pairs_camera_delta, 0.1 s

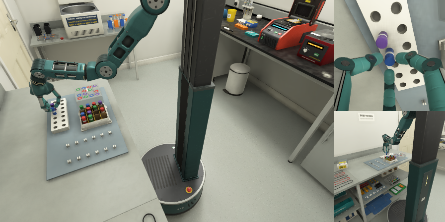R -587 -22 979, 0 75 66, 91 28 -32, 25, tips 0 -21 152, 18 10 152, -18 10 153. Base. Camera 705, 0 -76 -65

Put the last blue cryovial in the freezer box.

position x=+1 y=+6 z=+4 rotation rx=+0.0 ry=-0.2 rz=+0.2 grip=+1 thumb thumb_x=+0 thumb_y=+0 thumb_z=+0 index index_x=+0 index_y=+0 index_z=+0 middle middle_x=+0 middle_y=+0 middle_z=+0 | base forward=+0 left=+0 turn_left=+0.0
